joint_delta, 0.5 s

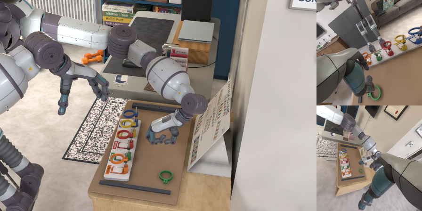R joints 82 91 -30 130 111 -74 -1, 477 -341 524, 0 0 -100, 72 70 0, 119, tips 21 -14 152, 30 130 154, 6 130 155. L joints 106 4 -101 51 -59 99 53, 729 -67 149, -2 2 -100, 99 11 -2, 12, tips 25 -35 133, 26 -81 135, 9 -54 93. Torso joints 471. Camera 740 -1412 1230, -2 84 -55, 100 4 3

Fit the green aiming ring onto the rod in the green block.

R500501500500501501499500t500500500i500500500m500500500 L475549544541543200923501t501501500i500501500m500500500
